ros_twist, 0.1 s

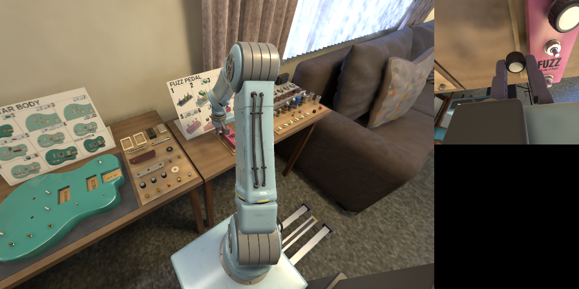R 519 -192 878, 0 0 -100, 1 -100 0, 24. Camera 7 142 1449, 58 -37 -73, -54 -84 0

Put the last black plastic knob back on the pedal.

twist: {linear: {x: 0.004, y: -0.153, z: 0.028}, angular: {x: 0.00, y: 0.00, z: 0.00}}
gripper: {position: 0.016}
